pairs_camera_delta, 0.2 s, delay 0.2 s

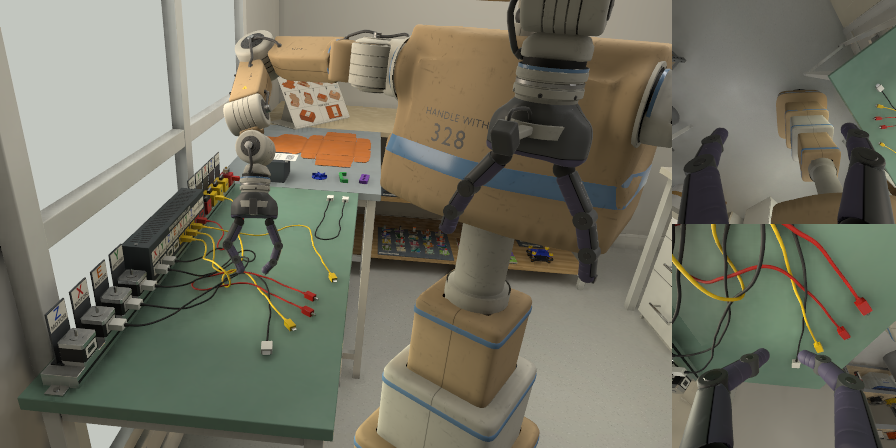R -164 85 978, -2 100 -2, 100 2 9, 32, tips 0 -25 146, 0 24 147. L 183 20 508, -5 91 42, -77 -30 57, 126, tips 0 75 146, 0 -74 147. Base. Camera 583, 5 -91 -42

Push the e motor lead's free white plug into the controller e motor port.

R: position x=+31 y=+57 z=-84 rotation rx=-0.4 ry=-1.8 rz=-0.9 grip=+1 thumb thumb_x=+0 thumb_y=+1 thumb_z=+0 index index_x=+0 index_y=+0 index_z=+0 | L: position x=+0 y=+0 z=+0 rotation rx=+0.1 ry=+0.0 rz=+0.0 | base forward=+0 left=+0 turn_left=+0.0
